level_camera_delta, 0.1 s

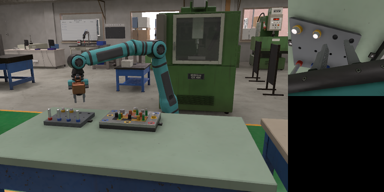R -377 382 1367, 0 100 0, 96 0 27, 36. Camera 1331, 0 26 97, 100 1 0

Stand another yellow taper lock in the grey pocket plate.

R451528506500500501500
